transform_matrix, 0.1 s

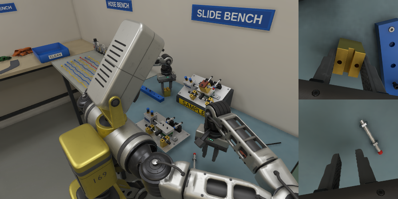R 300 -220 86, -1 0 -100, -30 96 0, 26. L 568 303 37, 0 1 -100, -89 45 0, 40. Base. Camera -136 -461 659, 49 67 -55, 78 -62 -6
right matrix: -0.955 -0.296 -0.006 0.300 -0.296 0.955 0.001 -0.220 0.006 0.003 -1.000 0.086; gripper: 0.026
left matrix: -0.449 -0.893 0.000 0.568 -0.893 0.449 0.006 0.303 -0.005 0.003 -1.000 0.037; gripper: 0.040
base: 0.000 0.000 0.000

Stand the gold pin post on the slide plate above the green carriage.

right matrix: -0.956 -0.295 -0.006 0.300 -0.295 0.956 0.001 -0.220 0.006 0.002 -1.000 0.086
left matrix: -0.473 -0.881 -0.001 0.565 -0.881 0.473 0.006 0.301 -0.005 0.003 -1.000 0.055; gripper: 0.030
